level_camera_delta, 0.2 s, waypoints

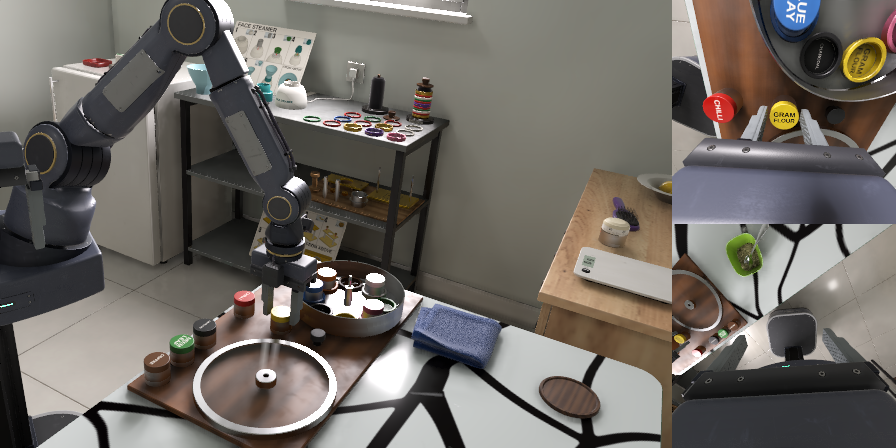R -369 327 583, 0 100 0, -85 0 -53, 110. L -49 608 919, 0 100 0, 88 0 -47, 47. Base. Camera 655, 4 42 91, 100 -9 0

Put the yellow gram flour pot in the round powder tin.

R500500500500500500500 L501499501501499501489 B500500500
